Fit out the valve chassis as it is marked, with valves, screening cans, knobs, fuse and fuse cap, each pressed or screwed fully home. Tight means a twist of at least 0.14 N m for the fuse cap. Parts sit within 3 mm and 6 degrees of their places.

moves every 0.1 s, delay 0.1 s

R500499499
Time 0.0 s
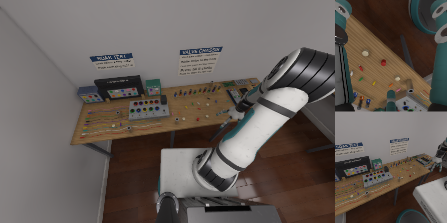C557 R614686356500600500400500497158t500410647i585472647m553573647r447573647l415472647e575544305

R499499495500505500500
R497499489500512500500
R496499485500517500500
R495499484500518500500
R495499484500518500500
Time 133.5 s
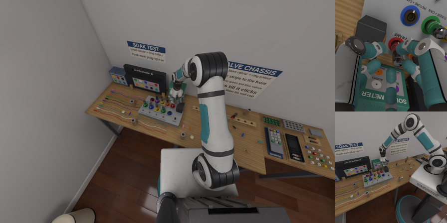C557 R518691405500600500441499580036t500474647i524492646m516521646r485521647l475492647e533559331

R555512497500510499500
R554512497500510500500
R554512497500510500500
R555511497500510499500
R555511497500510499500
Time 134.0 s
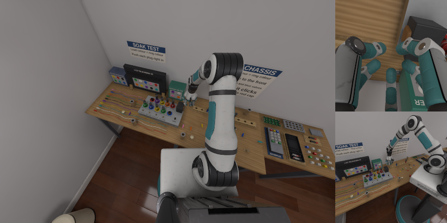C557 R547698405499600500457500590036t500474647i524492646m516521646r485521647l475492647e546561335

R555512497500510500500
R554512497501510500500
R553512497501510499500
R549510498500510499500
R543509497500509500500
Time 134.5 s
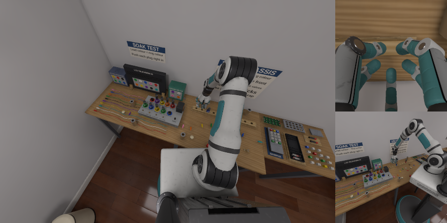C557 R575705404500600500474500597036t500474647i524492646m516521646r485521647l475492647e561566337

R536507498500507500500
R529506498500505499500
R521504498500504499500
R515502498
R508501498500502500500
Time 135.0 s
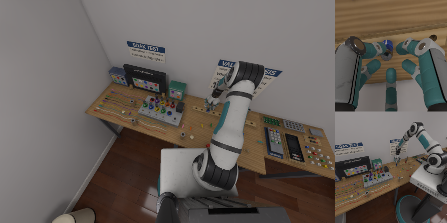C557 R593709404500600500486500599036t500474647i524492646m516521646r485521647l475492647e570572338

R502500499
hold
hold
hold
hold
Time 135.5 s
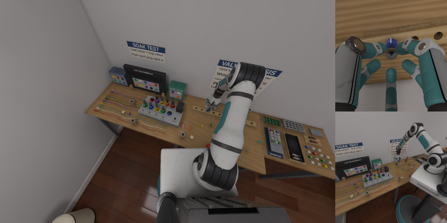C557 R596709403500600500488500599036t500474647i524492646m516521646r485521647l475492647e572572338

R499499499
hold
R499499499
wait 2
R503503505
R507510511
R506523510
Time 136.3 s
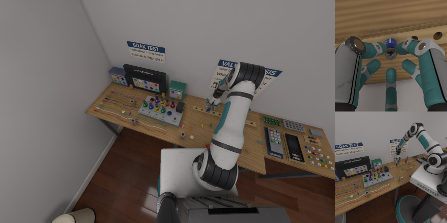C557 R596710405500600500488500599036t500474647i524492646m516521646r485521647l475492647e572573339

R503532505
R501530500
R500521499
R500510499
hold
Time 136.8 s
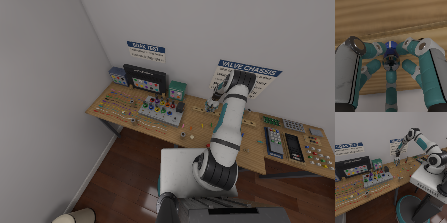C557 R597724407500600499488501599036t500474647i524492646m516521646r485521647l475492647e574585343

hold
Rt500502500i499500500m499500500r501499500l502500500
Rt500505500i496501500m498497500r503496500l505501500
hold
Rt500505500i495501500m498497500r503496500l505502500
Rt500505500i495501500m497497500r503496500l505502500
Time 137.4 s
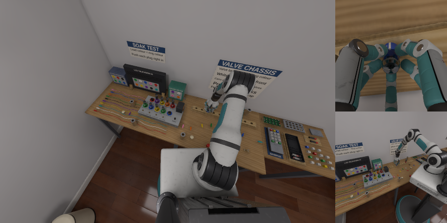C557 R597724407500600500488500599029t500479647i521493647m514519646r487518647l479493647e574585344

Rt500505500i495501500m497497500r503496500l505502500
Rt500499500i495502500m497497501r500499500l501500500
R500500499t500503498i496501498m498497498r503495497l505502497
Rt500509495i488504493m494491494r508488493l513504493
Rt500515492i482506488m490486489r512483488l520506488
Rt500512494i485505491m492489493r510486491l516505491
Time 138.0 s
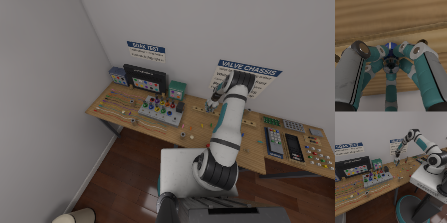C557 R597724407500600500488500599024t500481647i518494647m512516646r488516647l482494647e574585344

hold
hold
hold
R500487499
R497474499
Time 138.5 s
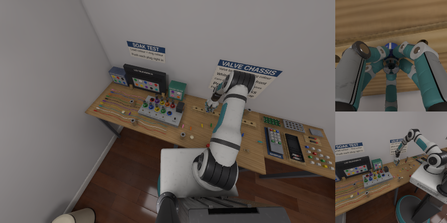C557 R597724407500600500488500599022t500482646i517494646m512516646r489516647l482494647e574585344

R487463498
R475460495
R463464494500499500500m491489493r510486491l517504491
R455472492
R450479492t500511495i486504492m492490493l516504491
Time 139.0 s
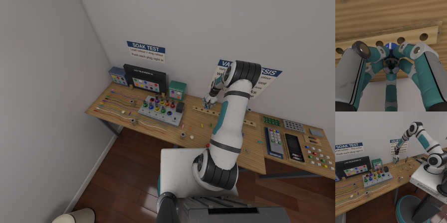C557 R585706406500600500487500599022t500482646i517494646m511516646r489516647l482494647e567571338

R449483492
R448485492
R448485492500499500500
R448485492
R449485491
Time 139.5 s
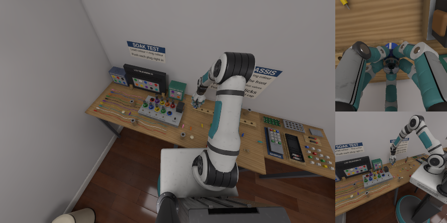C557 R558697401501600500487500599022t500482647i517494646m512516646r489516647l482494647e553560333

R449485491
R449485491t500512494i485504491m491489493l517504491
R449485492500499501500t500511494i486504492m492490493l516504491
R449485492
R450486492t500512494i485504492m491489493l517504491
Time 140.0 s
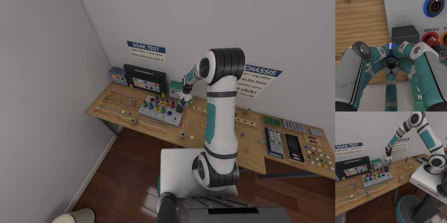C557 R530690397501600500486500599022t500482647i517494646m512516646r489516647l482494647e539553327

R451488491t500511494m491490493l516504491
R455492492
R460498494500499501500
R469507495
R478513496
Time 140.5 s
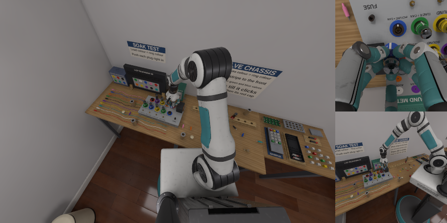C557 R505687393500600500485500599022t500482646i517494646m511516646r489516647l482494647e529552323

R488514497
R496512498
R500507498
hold
hold
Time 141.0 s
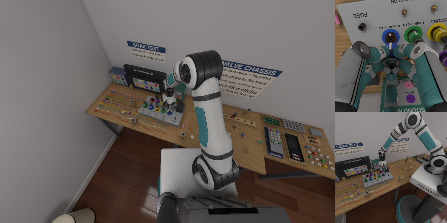C557 R500693392500600500485500599022t500482646i517494646m511516646r489516647l482494647e524555326

hold
hold
hold
R502499500
hold
R502499499
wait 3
R503509502
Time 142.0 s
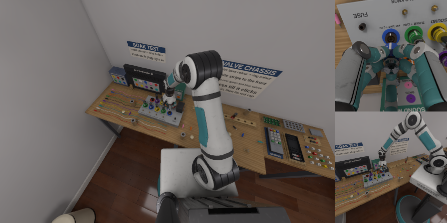C557 R501693392500600500485500599022t500482646i517494646m511516646r489516647l482494647e525555326

R505521505500501500500
R506531507
R505533506500501500500
R504527503i484503491l517503490
R502518501t500513493i482504490m490488492r512484489l519504489
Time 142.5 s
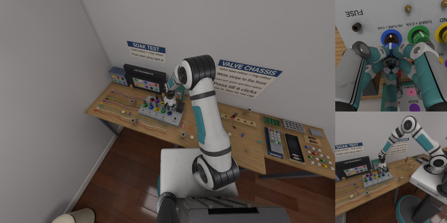C557 R502705394500600499486501599022t500482646i517494646m511516646r489516647l482494647e524563333

R501512499t500512494i484503491m491490493r510486491l517503491
R501509498t500511495i485503492m491491494l516503492
R501504499
hold
hold
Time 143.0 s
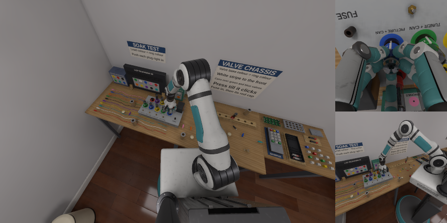C557 R503712395500600500486500599022t500482647i517494646m511516646r489516647l482494647e523568336

hold
R501504499
R501509499
R501510499
R501513499t499513493i483504491m490489493r511485490l518504490
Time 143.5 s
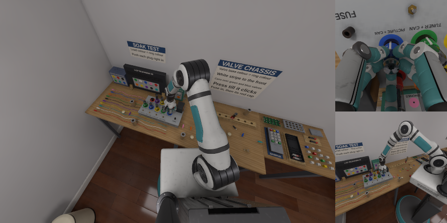C557 R503713395500600500486500599022t500482647i517494646m511516646r489516647l482494647e522569337

R501516499t500514492i482506489m490486490r512483488l519507488
R502517499t500515491i480507488m489484489r513482487l521507487
R502517499500500500500
R502515498m489485490r513483488
R502510498
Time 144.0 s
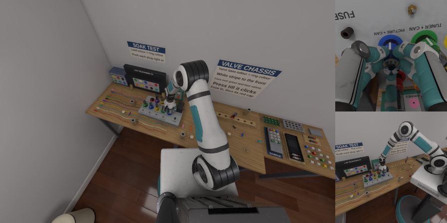C557 R502714397500600501486499599021t500482646i517494646m511515645r489515646l483494646e522570339

R502503498
R502499499
R502496499
hold
R502496499
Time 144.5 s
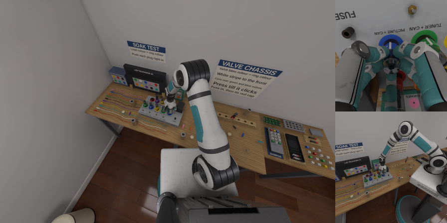C557 R503713395500600500486500599022t500481646i518494646m512515645r489515646l483494646e523569337

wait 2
R501497499t500508496i489504494m494492495r507490494l511504494
R501498499t500499500i499500500m500499500r500499500l501500500
Ri501500500m500501500r500501500l499500500
hold
Rt500500499i500500499m500500499r500500499l499500499
Rt500499499i500500499m500500499r499500499
Rt500496499i503499499m502502499r498502499l497499499
Rt500497500m502503499r498503499l497499500
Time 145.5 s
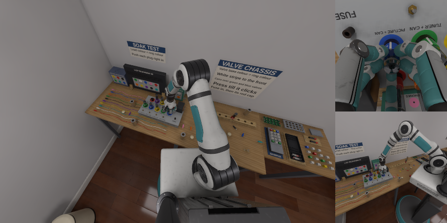C557 R503713395500600500486500599027t500479646i520494646m513517646r488517647l481494646e523569337

R501498499r499502500
R501490499t500499501i502499501m501501501r499502501l498499501
R501479499m500500502l498499501
R501467499
R501460499t500499500
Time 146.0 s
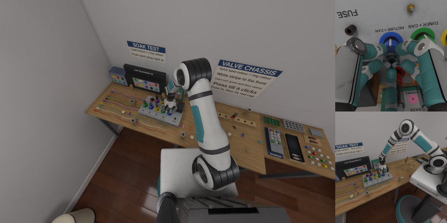C557 R503709395500600500486500599033t500476646i523492646m515520646r486520647l478493646e523566335

R501459499m499500500
R501464499
R501473499
R501481499
R501490500
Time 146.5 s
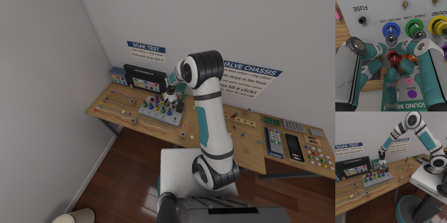C557 R503690395500600500486500599034t500475646i524492647m515520647r486520647l477492647e526555326

R501496499
hold
R501499499
hold
B497507500
B493519500
